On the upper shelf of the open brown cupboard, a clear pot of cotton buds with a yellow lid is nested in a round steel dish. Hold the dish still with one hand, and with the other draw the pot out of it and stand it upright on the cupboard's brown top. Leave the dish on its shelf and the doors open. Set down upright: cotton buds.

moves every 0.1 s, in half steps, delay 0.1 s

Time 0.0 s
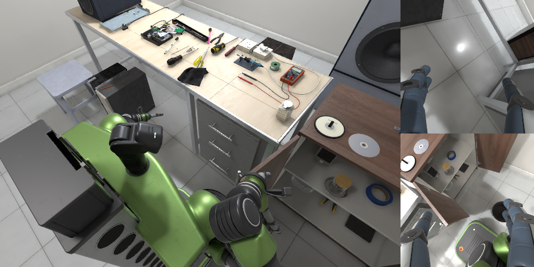C553 R545649301552585510496515401126t500425646i512574647m488574647e558655223 L402802510528575560591460507126t500575645i512426647m488426647e407769398

hold
R506502498502498500500 L502494498
R518504496504494500500 L506486494500502500500
R542512493506488498500 L512474486502504500500
R566520490508482496500 L519460479502506500500
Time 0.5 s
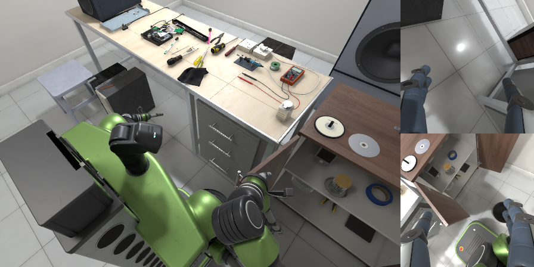C553 R547650301552584512497516401126t500425646i512574647m488574647e560657224 L403800510529575559591460507126t500575645i512426647m488426647e407769398

R590532494512476496500 L529442471504508500500
R606544499514474494500 L537426463504510498500
R614554509516474492500 L545410455504512498500
R617564517514478490500 L551400449504514498500
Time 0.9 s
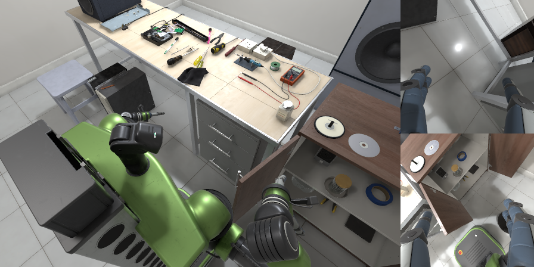C553 R562655301552582525511523403126t500425646i512574647m488574647e575678235 L408790505531574560591459502126t500575645i512426647m488426647e409771394

R613570525514480490500 L555392446504516498500
R607576533512482488500 L554388444506516498500
R601582539512484486500 L554388444506518498500
R595586543510488486500 L556386442506518498500
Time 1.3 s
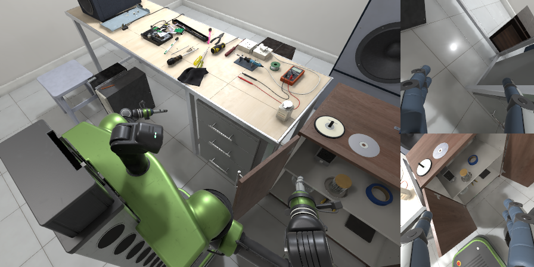C553 R581667306552576538525529408126t500425646i512574647m488574647e582707253 L417772496537572559591459493126t500575645i512426647m488426647e411772391

R589592546510490484500 L556386444506518498500
R583594548508492484500 L558386444506520500500
R579598548506494482500 L556388444506522500500
R575600550506496482500 L558388444506524500500
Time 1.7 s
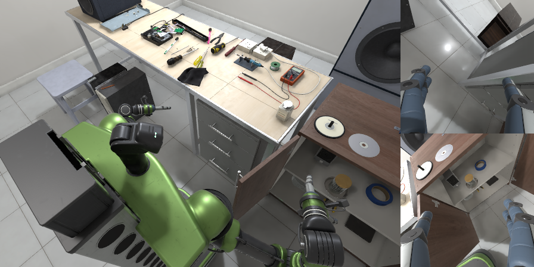C553 R596683314555570545533532411126t500425646i512574647m488574647e576732269 L427753486543570557590459482126t500575645i512426647m488426647e412772391

R573604550503496480500 L560390444506526500500
R569608550501498478500 L561390446506528500500
R567610548499500476500 L563390446508530500500
R563610548497502474500 L561390446508530500500
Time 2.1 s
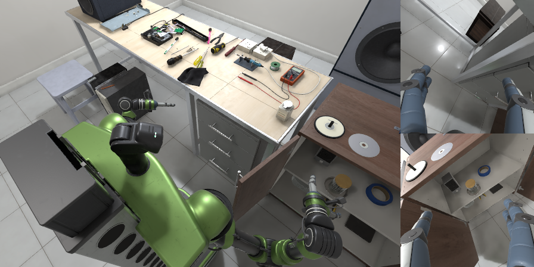C553 R609700323562562548538529412126t500425646i512574647m488574647e562752283 L438735477550568553586461468126t500575645i512426647m488426647e411769399

R561612546497502472500 L563388446508530500500
R561614544495502470500 L563388446506530500500
R561614544493502470500 L563390446506532502500
R561614546491504468500 L563390446508532502500
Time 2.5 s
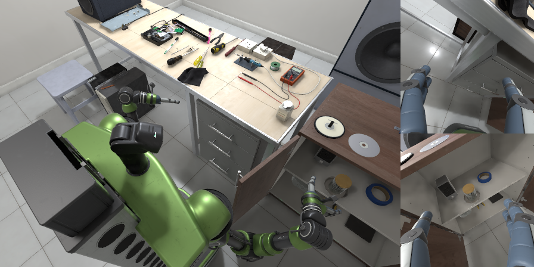C553 R620719331571553546542521412126t500425646i512574647m488574647e544765291 L448716468559567546580463452126t500575645i512426647m488426647e410764412

R561614546491506466500 L562390444508530502500
R559616548491506466500 L562392442508530500500
R559614548491508466500 L562392438506528500500
R557614552491508466500 L562396434506528500500
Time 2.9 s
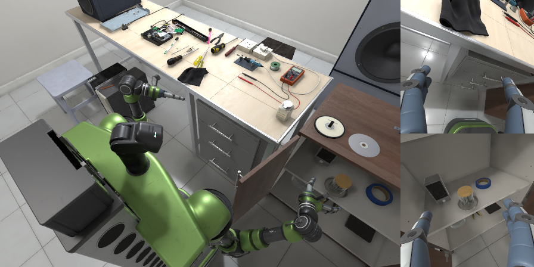C553 R631739339581541542542509410126t500425646i512574647m488574647e528771296 L459698459565565538570467437126t500575645i512426647m488426647e412753429

R558614554491510466500 L562398428506526500500
R556612556491510468500 L562402424508524500500
R552606555493512472500 L562402422506522500500
R545594551495512476500 L562404420506522500500
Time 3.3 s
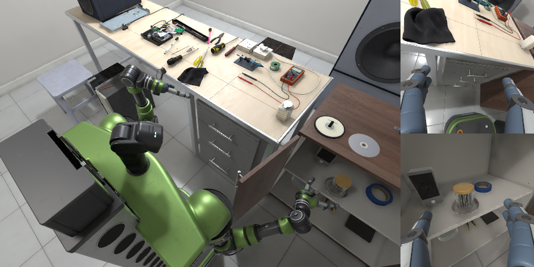C553 R640758348589527535538496408126t500425646i512574647m488574647e519773298 L470681447570565531561470427126t500575645i512426647m488426647e419738444

R537576543498512482500 L564404418506520500500
R527554531500510488500 L562406416506520500500
R516532518500506492500 L564408416506520500500
R508514508 L564410416506522500500
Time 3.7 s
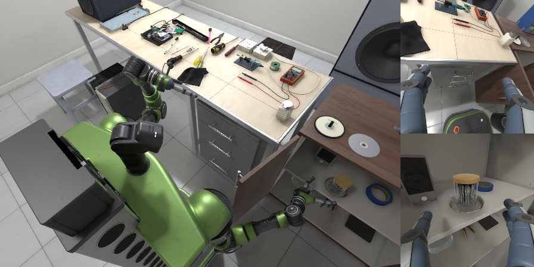C553 R646770355594519529531490405126t500425646i512574647m488574647e518773299 L481665433573564525552473419126t500575645i512426647m488426647e432719455

L568416416506522498500
L570426414506522496500
L576438414504524494500
L580448412504524494500
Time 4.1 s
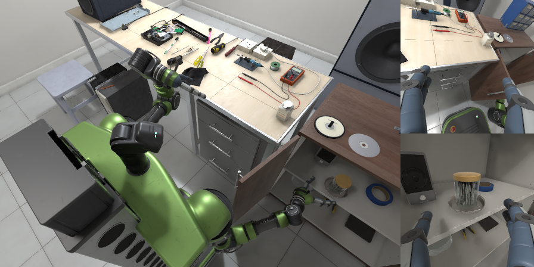C553 R647772356594517529531490405126t500425646i512574647m488574647e518773299 L493651419576563517541475412126t500575645i512426647m488426647e452701456

L588458410504526492500
L591468407504526490500
L595476407504528490500
L595482407504528490500t500499500i500501500m500501500
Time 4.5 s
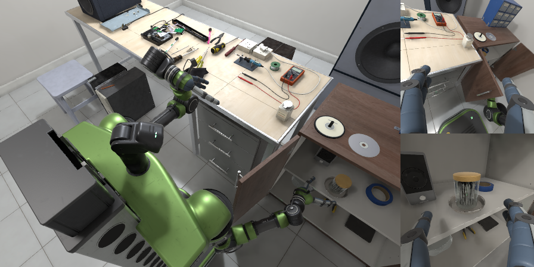C553 R647772356594517529531490405126t500425646i512574647m488574647e518773299 L508644404580559507526475407126t500575645i512426647m488426647e476694444

L596486411504530488500t500497501i500502501m500502501
L592490415504530486500t500490503i500507502m500507502
L586496424504532484500t500496500i500502500m500502500
L580504432506532482500t500492503i500507502m500507502
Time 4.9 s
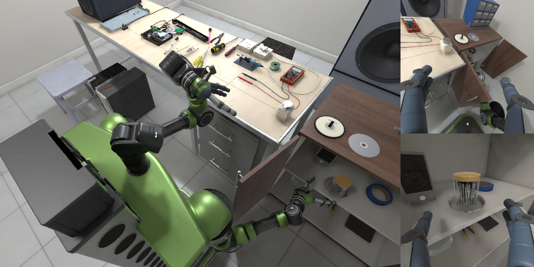C553 R647772356594517529531490405126t500425646i512574647m488574647e518773299 L524642389584554494508476403123t500569647i512430648m488430648e494697426

L574512442505534480500t500501498i500501499m500501499
L571518452507536478500t500499498i500502499m500502499
L565524460507538476500i500501498m500501498
L561528466507540476500t500498499i500502499m500502499
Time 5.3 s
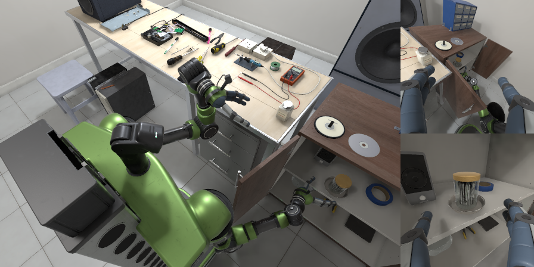C553 R647772356594517529531490405126t500425646i512574647m488574647e518773299 L538644379587545478486481403117t500567646i512433647m488433647e500706413

L559530468507540474500t500496500i500504500m500504500
L561530468507540474500t500495500i500505500m500505500
L557530470507538476500t500497501i500502501m500502501
L553528471505536478500t500490501i500508501m500508501
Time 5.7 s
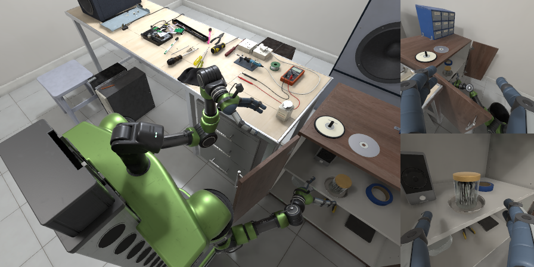C553 R647772356594517529531490405126t500425646i512574647m488574647e518773299 L548649373585534460461489408108t500563646i512438647m488438647e499716408

L545524477505532480500t500500499i500499500m500499500
L537520479506526482500t500494500i500504500m500504500
L528514485504520486500t500504499i500499499m500499499
L520510489504514490500
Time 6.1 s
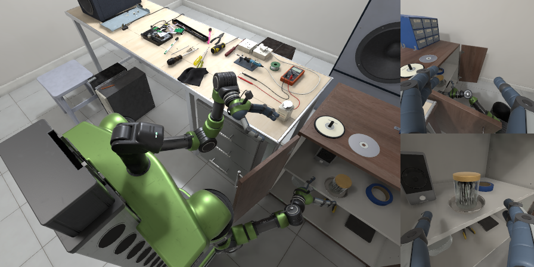C553 R647772356594517529531490405126t500425646i512574647m488574647e518773299 L556653368580526446445497417100t500558646i512441647m488441647e498721404

L512506494
hold
hold
hold
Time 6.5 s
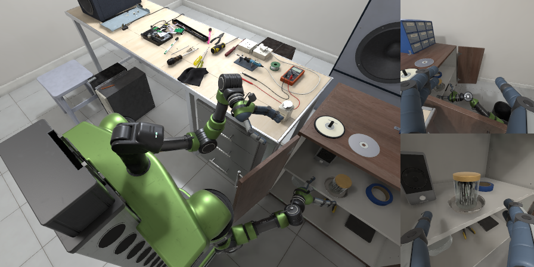C553 R647772356594517529531490405126t500425646i512574647m488574647e518773299 L559654367578524442441500419105t500562645i512440647m488440647e499721402

hold
hold
R498496500 L496498500
R498494500 L494496500
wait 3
R506500502
R514504506
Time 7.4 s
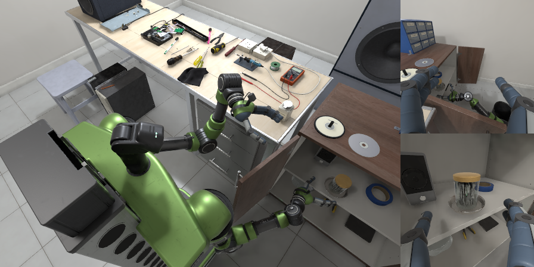C553 R647771356594517529531490405126t500425646i512574647m488574647e518773299 L558654367578524443441500419105t500562645i512440647m488440647e499721402

R528508509
R540516513
R553520519
R561524522
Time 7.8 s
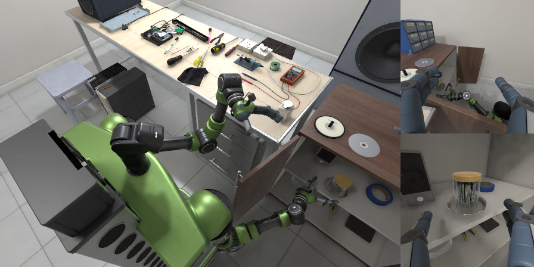C553 R651773357594517529531490405126t500425646i512574647m488574647e522772300 L558654367578524443441500419105t500562645i512440647m488440647e499721402

R565522522
R563522520
R557518518
R550514517
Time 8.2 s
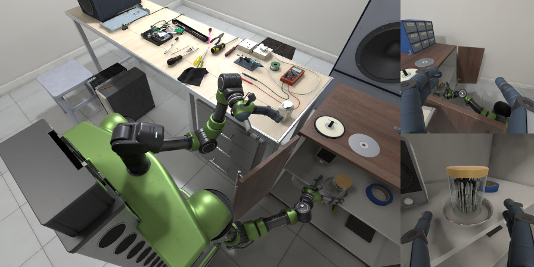C553 R662777361594517529531490405126t500425646i512574647m488574647e532769304 L558654367578524443441500419105t500562645i512440647m488440647e499721402

R540510513
R532506511
R522504507
R516500506
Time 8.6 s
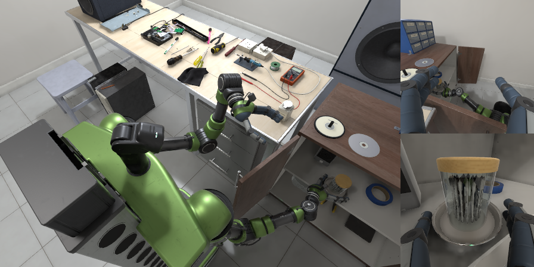C553 R670780363594517529531490405126t500425646i512574647m488574647e540766306 L558654367578524443441500419105t500562645i512440647m488440647e499721402

hold
hold
hold
hold
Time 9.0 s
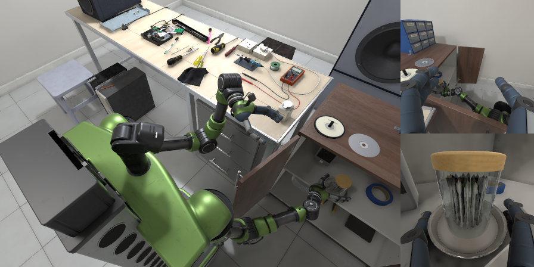C553 R672780364594517529531490405126t500425646i512574647m488574647e542765307 L558654367578524443441500419105t500562645i512440647m488440647e499721402

Rt500508500i500492500m500492500
R500498500t500512500i500488500m500488500
Rt500511500i500489500m500489500
Ri500498500m500498500
Rt500501501i500501501m500501501
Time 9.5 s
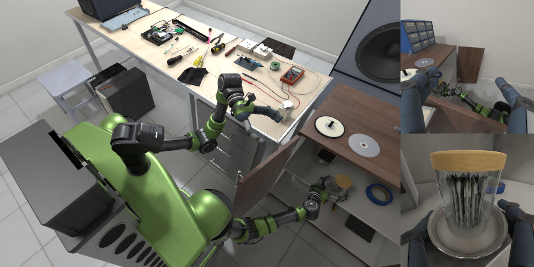C553 R672780364594517529531490405109t500436646i512562647m488562647e542765307 L558654367578524443441500419105t500562645i512440647m488440647e499721402

Rt500504502i500498501m500498501
Ri500497501
Rt500505501i500496500m500496500
Rm500496500
hold
Ri500498500m500495501
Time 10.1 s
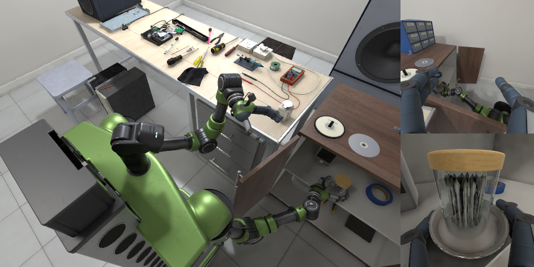C553 R672780364594517529531490405105t500439647i512559648m488563647e542765307 L558654367578524443441500419105t500562645i512440647m488440647e499721402

Rt500503500m500494501
R498496500
R498492500t500504500
R496486500i500499500m500493501
R492478496500498500500i500498500
R482466493500496500500
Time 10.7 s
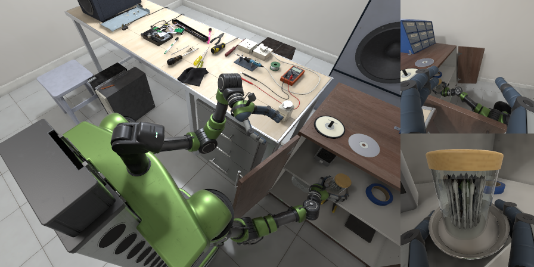C553 R672780364594518529531490405103t500439646i512558648m488562647e542765307 L558654367578525443441500419105t500562645i512440647m488440647e499721402

R470454487500492500500t500505501
R453444481500490500500
R437434474500484500500
R423426468500482498500
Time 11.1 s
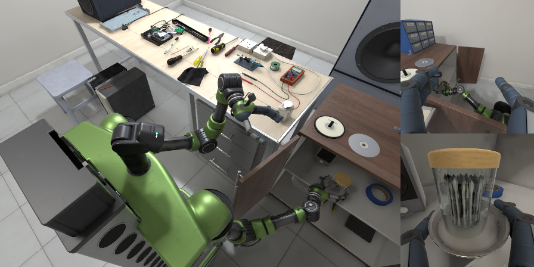C553 R667773362593518533535490407102t500440646i512556648m488562647e539767305 L558654367578524443441500419105t500562645i512440647m488440647e499721402

R409420463500478498500
R401418459500476498500
R395416455500472500500
R393416455500472500500
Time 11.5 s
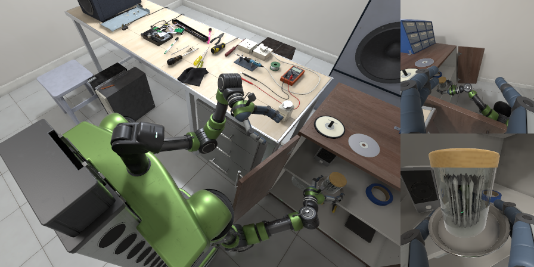C553 R652760356588518544546490412102t500440646i512556648m488562647e530770300 L558654367578524443441500419105t500562645i512440647m488440647e499721402

R393414457500472500500
R395410463502470500500
R401404467502470500500
R405398473500468500500
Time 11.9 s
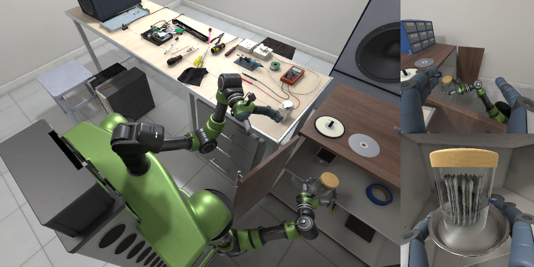C553 R634746349579518558560490421102t500440646i512556648m488562647e523772297 L558654367578524443441500419105t500562645i512440647m488440647e499721402

R409392476500468498500
R413388482500466498500
R418384486500464500500
R422380490500464500500
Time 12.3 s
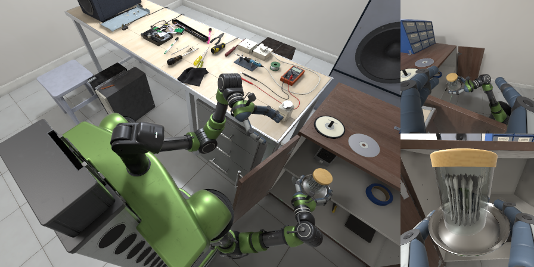C553 R619729345568518572574490433102t500440646i512556648m488562647e525772295 L558654367578524443441500419105t500562645i512440647m488440647e499721402

R424380492500464500500
R424380494502464500500
R426384498502464500500
R428388502502464500500
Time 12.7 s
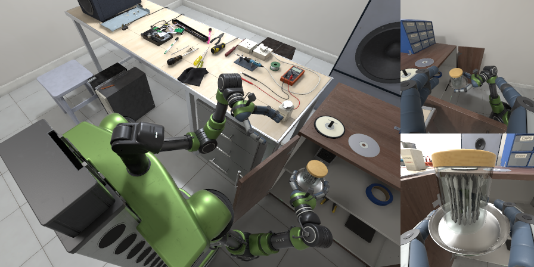C553 R605710344552518584586491449102t500440646i512556648m488562647e538767292 L558654367578524443441500419105t500562645i512440647m488440647e499721402

R430392508500466498500
R430396510500466498500
R434404512500468500500
R440414512500472500500
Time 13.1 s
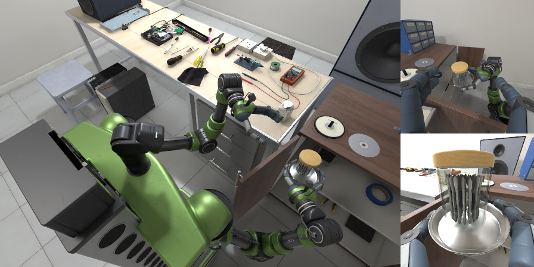C553 R594692346534518592594490467102t500440646i512556648m488562647e553759291 L558654367578524443441500419105t500562645i512440647m488440647e499721402

R450428511502476500500
R460440509502480500500
R470456507502484500500
R478468505
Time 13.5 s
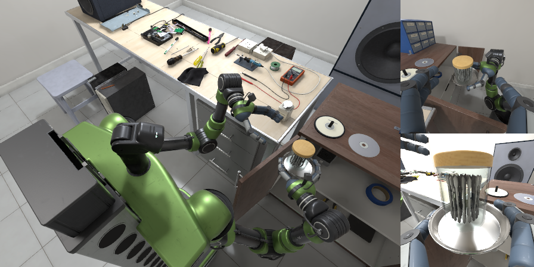C553 R585681347521518596598490480102t500440646i512556648m488562647e563752291 L558654367578524443441500419105t500562645i512440647m488440647e499721402

R486480504500494500500
hold
Rt500503500m500492501
hold
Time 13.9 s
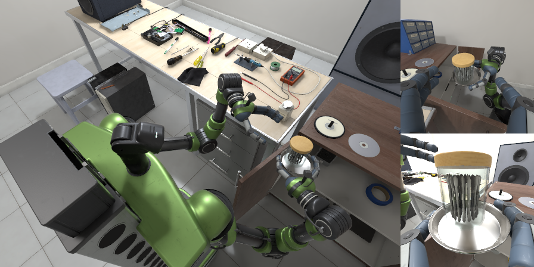C553 R583678348518518597598491484102t500440646i512556648m488562647e567749292 L558654367578524443441500419105t500562645i512440647m488440647e499721402

hold
L504500496498502500500
L512504494496502500500
L528512485494504500500
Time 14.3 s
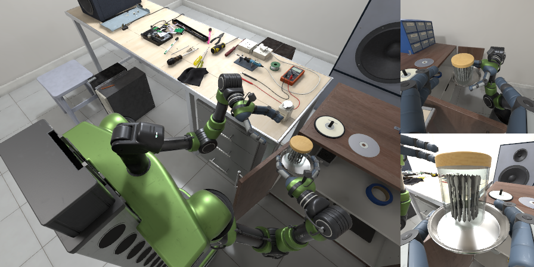C553 R583678348518518597598491484102t500439646i512556648m488561647e567749292 L559654367578524442440499420105t500562645i512440647m488440647e499721402

L539518481490506500500t500498500i500501500m500501500
L553524475488506500500t500499500
L561526470486508502500t500496500i500504500m500504500
L563526466488506502500i500502500m500502500
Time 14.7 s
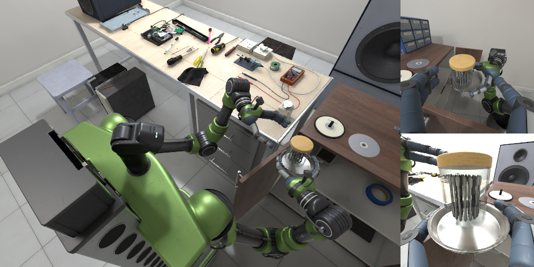C553 R583678348518518597598491484102t500439646i512556648m488561647e567749292 L566657363576521438438495422103t500560645i512441647m488441647e499723399

L561524466488506502500t500493501i500505501m500505501
L553520467t500495500i500505500m500505500
L547516469494502500500
L537510469t500499500i500500499m500500499
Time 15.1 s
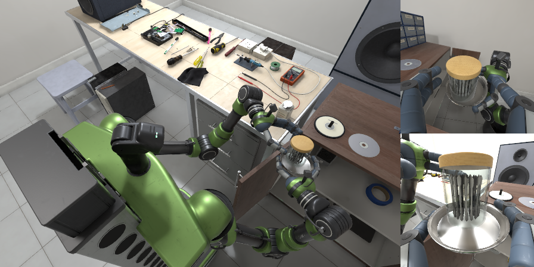C553 R583678348518518597598491484102t500439646i512556648m488561647e567749292 L576661358573519434435489425091t500554646i512446647m488446647e500724394

L531508473t500493500i500504500m500504500
L521504479t500499500i500501500m500501500
L514504486t500501500
L506500492t500503500
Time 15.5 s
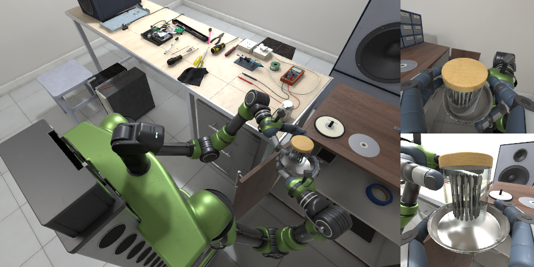C553 R583678348518518597598491484102t500439646i512556648m488561647e567749292 L582663353573518434435488425085t500551646i512448647m488448647e502723391

hold
hold
Lt500496500i500504500m500504500
Li500505500m500505500
Lt500495500i500505500m500505500
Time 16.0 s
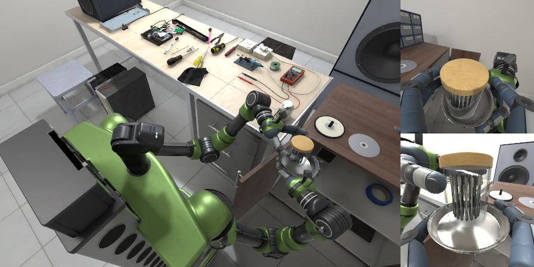C553 R583678348518518597598491484102t500439646i512556648m488561647e567749292 L583663353573518434435488425087t500552646i512449647m488449647e502723390

Lt500495500i500505500m500505500
Lt500495500i500505500m500505500
Lt500495500i500505500m500505500
Lt500495500i500505500m500505500
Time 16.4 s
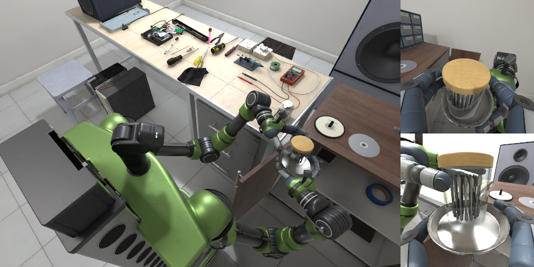C553 R583678348518518597598491484102t500439646i512556648m488561647e567749292 L583663353573518434435488425074t500546646i512455647m488455647e502723390

Lt500495500i500505500m500505500
Lt500500499i500505500m500501500
Lt500496500i500503500m500503500
Lt500492499i500505499m500506499
Lt500487499i500507499m500509499
hold
Lt500487499i500509500m500510500
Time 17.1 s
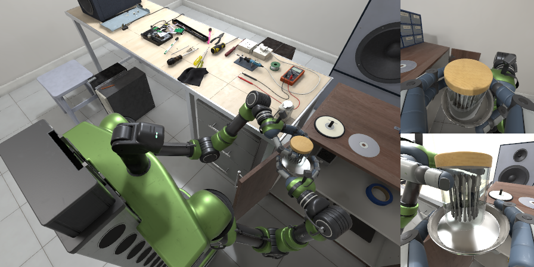C553 R583678348518518597598491484102t500439646i512556648m488561647e567749292 L583663353573518434435488425066t500542645i512459647m488458647e502723390

Lt500488499
Li500510499
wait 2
L496492500
L496486502
L496476502
L498468504
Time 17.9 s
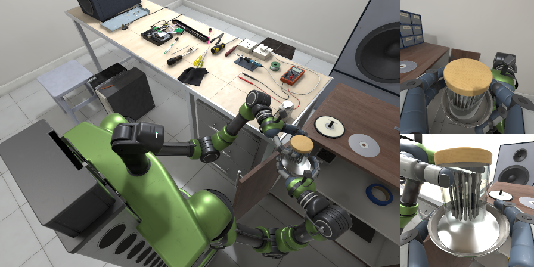C553 R583678348518518597598491484102t500439646i512556648m488561647e567749292 L583662353573518434435488425066t500542645i512459647m488458647e502723390

L504458510
L513454520
L527458535
L541468551
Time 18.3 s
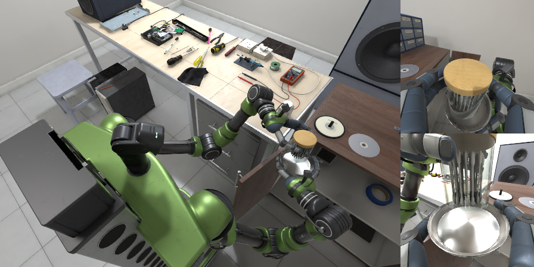C553 R583678348518518597598491484102t500439646i512556648m488561647e567749292 L584656355573518434435488425066t500542645i512459647m488458647e504718391

L556480564500496498500
L566490568502492500500
L572502562502484500500
L571510548504476500500
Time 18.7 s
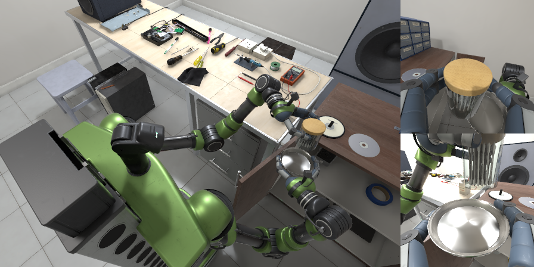C553 R583678348518518597598491484102t500439646i512556648m488561647e567749292 L594653365574518436437489423066t500542645i512459646m488458647e506708396

L567520530504466500500
L562526516506460502500
L560530508506456502500
L560532504506454502500
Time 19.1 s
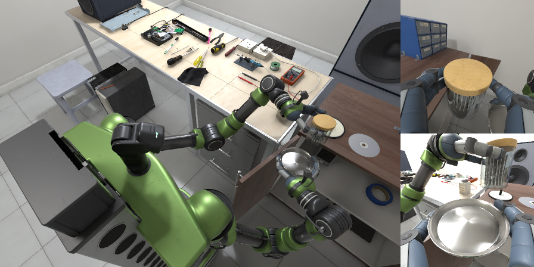C553 R583678348518518597598491484102t500439646i512556648m488561647e567749292 L606656371585520451452490413066t500542645i512459646m488458647e507706396

L562532504506454502500
L562530504506454500500
L562532504506454500500
L560532504506454502500
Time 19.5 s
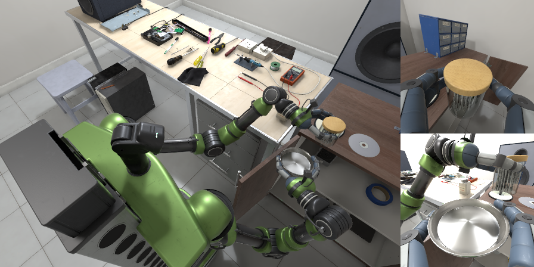C553 R583678348518518597598491484102t500439646i512556648m488561647e567749292 L618662372594522476477493403066t500542645i512459646m488458647e508709390

L560530504506454502500
L562530502506454502500
L562532502506454502500
L562532504506456500500
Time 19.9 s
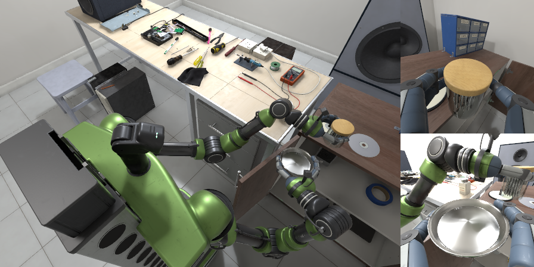C553 R583678348518518597598491484102t500439646i512556648m488561647e567749292 L629668374597524502503497400066t500542645i512459646m488458647e509711382

L558532506506462500500
L554532511504468500500
L546530513502478500500
L538528513500484500500
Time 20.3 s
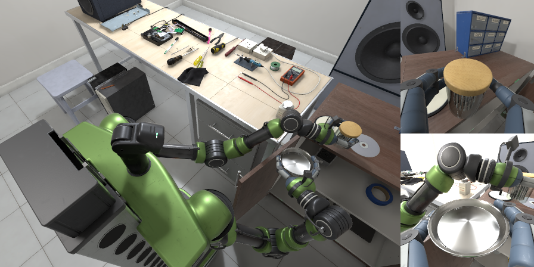C553 R583678348518518597598491484102t500439646i512556648m488561647e567749292 L639674376594524524524500403066t500542645i512459646m488458647e510709376

L528522511
L518514507500494500500
hold
hold
